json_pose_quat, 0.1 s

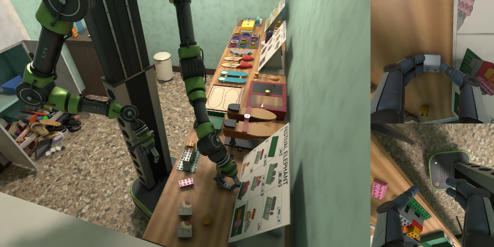R 191 -179 93, 0 0 -100, -100 0 0, 54, tips 0 -36 145, 12 35 146, -12 35 147. L 530 -40 19, 9 1 -100, 98 17 9, 25, tips 0 20 144, 12 -22 147, -12 -22 147. Base. Camera 803 -517 869, -54 52 -66, 74 67 -8
{"right": {"position": [0.191, -0.179, 0.093], "rotation": [0.000, 0.708, -0.706, -0.002], "gripper": 0.054, "thumb": [0.000, -0.036, 0.145], "index": [0.012, 0.035, 0.146], "middle": [-0.012, 0.035, 0.147]}, "left": {"position": [0.530, -0.040, 0.019], "rotation": [0.029, 0.642, 0.766, 0.033], "gripper": 0.025, "thumb": [0.000, 0.020, 0.144], "index": [0.012, -0.022, 0.147], "middle": [-0.012, -0.022, 0.147]}, "base": [0.000, 0.000, 0.000]}

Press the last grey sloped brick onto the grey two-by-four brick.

{"right": {"rotation": [0.000, 0.708, -0.706, -0.001], "middle": [-0.012, 0.036, 0.147]}, "left": {"position": [0.525, -0.042, 0.031], "rotation": [0.028, 0.634, 0.772, 0.033], "gripper": 0.010, "thumb": [0.000, -0.008, 0.130], "index": [0.012, 0.003, 0.137], "middle": [-0.012, 0.004, 0.136]}}
